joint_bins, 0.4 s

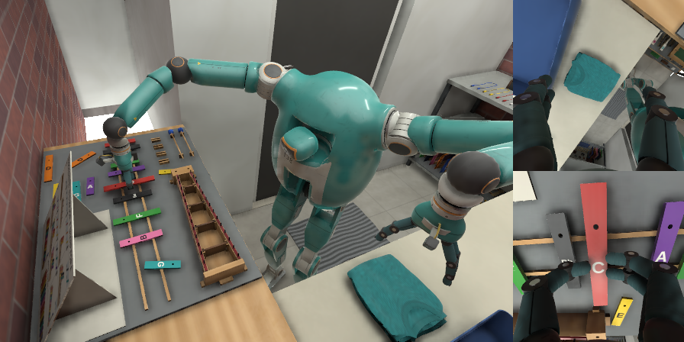R joints 79 74 -92 69 -75 67 -56, 504 -477 864, 1 1 -100, -44 -90 -1, 19, tips 0 -19 130, 12 17 131, -12 17 131. L joints -25 118 45 107 -62 91 -61, 339 403 1114, 0 0 -100, 0 -100 0, 126, tips 0 75 145, 12 -74 147, -12 -74 147. Torso joints 487. Base. Camera 872 348 1646, -62 -44 -65, -63 77 8

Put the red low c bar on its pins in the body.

153 143 135 142 127 157 150 8 128 131 126 128 126 127 128 126 128 128 128 128 128 128 128 128 255 128 128 128 128 128 128 128 128 128 128 128 128 128
